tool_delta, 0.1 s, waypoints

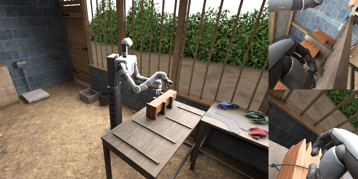R 419 809 1687, 11 99 -10, 83 -4 56, 7, tips 17 30 108, 25 62 109, 6 44 74, -13 40 66. L 321 977 1761, 8 67 -74, 35 67 65, 0, tips 13 -43 107, 24 -48 108, 6 -45 63, -14 -43 56. Base. Camera 1815, 0 44 90, 100 0 0

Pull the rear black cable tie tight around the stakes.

R500500500500500500499t500500500i500500500m500499500r500501500 L498499501501501500500t505494497i499507495m500500500r500500500 B500500500
